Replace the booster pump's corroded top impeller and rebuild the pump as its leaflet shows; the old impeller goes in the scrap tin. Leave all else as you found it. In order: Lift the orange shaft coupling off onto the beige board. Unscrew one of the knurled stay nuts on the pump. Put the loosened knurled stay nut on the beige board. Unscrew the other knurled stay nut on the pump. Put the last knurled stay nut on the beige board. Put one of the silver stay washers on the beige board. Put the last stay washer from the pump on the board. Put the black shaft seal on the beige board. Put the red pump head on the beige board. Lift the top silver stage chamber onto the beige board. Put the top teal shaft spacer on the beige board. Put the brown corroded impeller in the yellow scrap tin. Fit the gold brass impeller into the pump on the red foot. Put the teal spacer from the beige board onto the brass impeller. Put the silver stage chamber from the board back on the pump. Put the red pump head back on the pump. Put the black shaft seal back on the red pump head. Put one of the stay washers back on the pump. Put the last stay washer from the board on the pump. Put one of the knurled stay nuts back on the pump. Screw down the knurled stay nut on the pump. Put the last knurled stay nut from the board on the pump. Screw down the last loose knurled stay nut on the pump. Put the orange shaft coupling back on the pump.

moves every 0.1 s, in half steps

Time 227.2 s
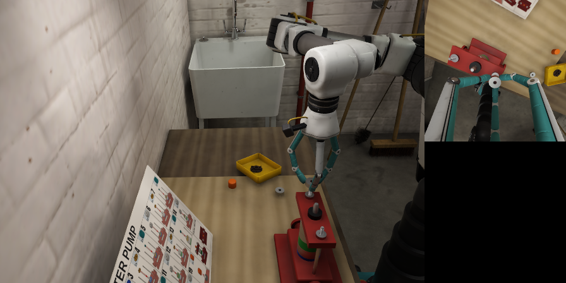C533 R550632409500600500513500599024t500481699i515509699m483510699e549570500

hold
R500502498
R500506498
R500510498
R500514498
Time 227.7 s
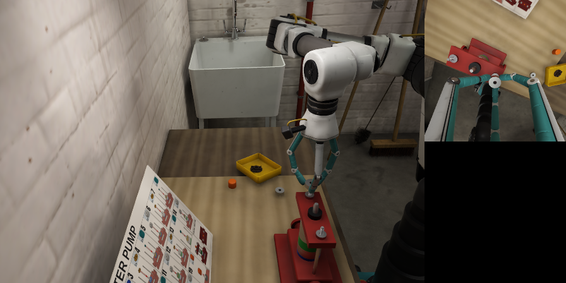C533 R550633409500600500513500599024t500481699i515509699m483510699e548570500

R501516496
R503520496
R503518496
R502514498
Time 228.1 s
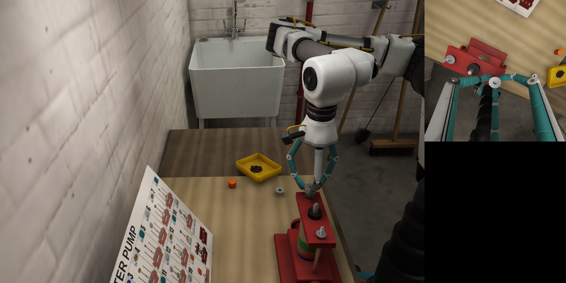C533 R550637409500600500513500599024t500481699i515509699m483510699e548572500

R502508498
hold
hold
R502500498500522500500t500506498i491496497m509495497
